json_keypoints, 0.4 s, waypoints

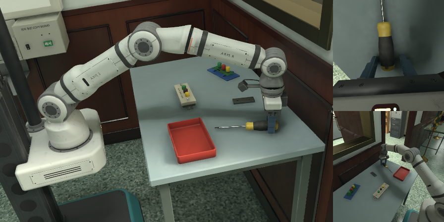R 719 -274 781, 4 6 -100, 40 91 7, 52. Base. Camera 240 -1089 1414, 15 84 -51, 96 -24 -12
{"arm": {"points": [714.9, -281.1, 900.4, 705.1, -306.6, 778.2, 733.6, -241.1, 783.3]}, "base": [0.0, 0.0, 0.000]}

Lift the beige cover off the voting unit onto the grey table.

{"arm": {"points": [710.7, -275.0, 938.9, 695.6, -310.2, 815.9, 735.0, -225.6, 822.5]}}
